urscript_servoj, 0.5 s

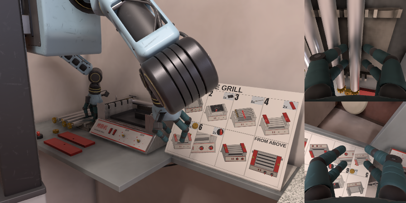R joints -3 57 -50 137 9 -68 -55, 323 -158 142, 44 14 -89, -53 84 -13, 36, tips 19 -26 131, 19 26 131, -19 26 131, -19 -26 131. L joints 18 75 -62 91 59 -55 131, 321 481 35, -4 17 -98, 25 -95 -17, 29, tips 19 23 131, 19 -23 131, -19 -23 131, -19 23 131. Torso joints 902. Base. Camera -187 -763 445, 56 79 -24, 82 -58 -1
servoj([-0.0530, 0.9954, -0.8725, 2.3902, 0.1507, -1.1881, -0.9618]) # right
rq_move(174) # right
set_thumb([0.019, -0.026, 0.131]) # right
set_index([0.019, 0.026, 0.131]) # right
set_middle([-0.019, 0.026, 0.131]) # right
set_ring([-0.019, -0.026, 0.131]) # right
servoj([0.3155, 1.3009, -1.0879, 1.5882, 1.0312, -0.9523, 2.2801]) # left
rq_move(188) # left
set_thumb([0.019, 0.023, 0.131]) # left
set_index([0.019, -0.023, 0.131]) # left
set_middle([-0.019, -0.023, 0.131]) # left
set_ring([-0.019, 0.023, 0.131]) # left
set_torso([0.902])
set_base([0.000, 0.000, 0.0000])

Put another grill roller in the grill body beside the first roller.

servoj([-0.0533, 0.9959, -0.8721, 2.3899, 0.1513, -1.1864, -0.9614]) # right
rq_move(173) # right
servoj([0.3140, 1.2979, -1.0886, 1.5847, 1.0262, -0.9487, 2.2821]) # left
rq_move(204) # left
set_thumb([0.019, 0.017, 0.130]) # left
set_index([0.019, -0.017, 0.130]) # left
set_middle([-0.019, -0.017, 0.130]) # left
set_ring([-0.019, 0.015, 0.130]) # left
set_base([0.000, 0.000, 0.0001])
